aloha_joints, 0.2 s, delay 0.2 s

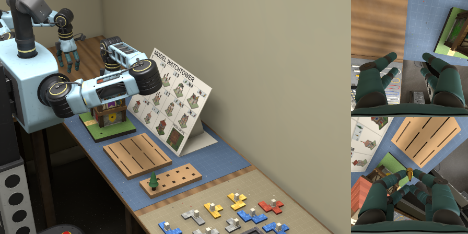R joints 108 34 -97 124 -76 85 49, 343 -67 209, 0 -1 -100, -78 -63 1, 9, tips 18 -12 131, 19 13 131, -19 6 130, -19 -6 130. L joints 120 91 -113 136 -86 95 -43, 329 319 190, 0 0 -100, 5 -100 0, 50, tips 19 33 131, 19 -33 131, -19 -33 131, -19 33 131. Torso joints 692. Base. Camera -499 -1705 1305, 48 69 -54, 83 -57 0
[2.090, 1.595, -1.969, 2.369, -1.493, 1.665, -0.743, 0.45, 0.019, 0.033, 0.131, 0.019, -0.033, 0.131, -0.019, -0.033, 0.131, -0.019, 0.033, 0.131, 1.887, 0.601, -1.695, 2.160, -1.325, 1.486, 0.854, 0.08, 0.018, -0.012, 0.131, 0.019, 0.013, 0.131, -0.019, 0.006, 0.130, -0.019, -0.006, 0.130, 0.692, 0.000, 0.000, 0.000]

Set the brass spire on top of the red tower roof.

[2.091, 1.597, -1.968, 2.370, -1.491, 1.666, -0.744, 0.45, 0.019, 0.033, 0.132, 0.019, -0.033, 0.131, -0.019, -0.032, 0.131, -0.019, 0.032, 0.131, 1.939, 0.187, -1.612, 1.742, -1.217, 1.544, 0.881, 0.00, 0.018, -0.003, 0.127, 0.019, -0.002, 0.125, -0.019, -0.006, 0.124, -0.019, 0.006, 0.124, 0.692, 0.000, 0.000, 0.000]
